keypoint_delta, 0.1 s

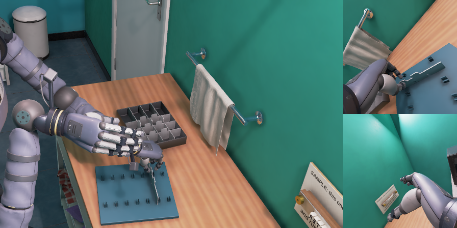R -48 691 858, 85 33 42, 51 -29 -81, 96, tips 15 -12 123, 21 106 124, 4 106 125, -13 107 122, -28 104 102. L 28 1154 1219, 6 98 21, -94 12 -33, 4, tips 15 -33 125, 16 -61 126, 6 -44 74, -10 -41 66, -22 -39 59. Base. Camera 1227, 5 60 80, 100 -8 0

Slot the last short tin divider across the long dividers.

R500500500 L500514500495500499503499502t500500500i500500500m500500500r500500500l500500500 B500500500
